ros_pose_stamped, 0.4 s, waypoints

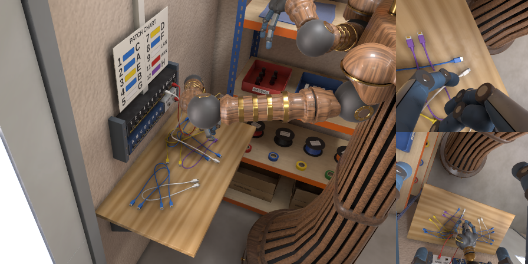R 356 -166 592, -19 15 -97, 43 90 5, 195, tips 0 -110 179, 109 0 179, 0 109 179, -109 0 179. L 565 14 143, -35 -7 -94, -91 -23 35, 0, tips 0 -21 148, 19 0 179, 0 24 105, -20 0 179. Base. Camera 266 1226 1254, 22 -72 -66, -94 -34 5
right_pose: {position: {x: 0.3556, y: -0.1656, z: 0.5921}, orientation: {x: -0.218, y: -0.968, z: -0.051, w: 0.112}}
right_gripper: {position: 0.1954}
right_thumb: {thumb_x: 0.0000, thumb_y: -0.1097, thumb_z: 0.1789}
right_index: {index_x: 0.1094, index_y: 0.0000, index_z: 0.1790}
right_middle: {middle_x: 0.0000, middle_y: 0.1095, middle_z: 0.1790}
right_ring: {ring_x: -0.1094, ring_y: 0.0000, ring_z: 0.1790}
left_pose: {position: {x: 0.5654, y: 0.0140, z: 0.1426}, orientation: {x: 0.776, y: -0.604, z: -0.117, w: 0.137}}
left_gripper: {position: 0.0000}
left_thumb: {thumb_x: 0.0000, thumb_y: -0.0209, thumb_z: 0.1480}
left_index: {index_x: 0.0195, index_y: -0.0004, index_z: 0.1787}
left_middle: {middle_x: 0.0000, middle_y: 0.0240, middle_z: 0.1049}
left_ring: {ring_x: -0.0196, ring_y: 0.0002, ring_z: 0.1787}
base: {forward: 0.0000, left: 0.0000, turn_left: 0.000}

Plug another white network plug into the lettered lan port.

right_pose: {position: {x: 0.3554, y: -0.1656, z: 0.5921}, orientation: {x: -0.218, y: -0.968, z: -0.051, w: 0.112}}
right_thumb: {thumb_x: 0.0000, thumb_y: -0.1096, thumb_z: 0.1789}
right_middle: {middle_x: 0.0000, middle_y: 0.1094, middle_z: 0.1790}
left_pose: {position: {x: 0.5566, y: 0.0125, z: 0.1123}, orientation: {x: 0.689, y: -0.706, z: -0.122, w: 0.106}}
left_thumb: {thumb_x: 0.0000, thumb_y: -0.0259, thumb_z: 0.1400}
left_index: {index_x: 0.0194, index_y: -0.0004, index_z: 0.1787}
left_middle: {middle_x: 0.0000, middle_y: 0.0252, middle_z: 0.1110}
left_ring: {ring_x: -0.0205, ring_y: 0.0002, ring_z: 0.1785}
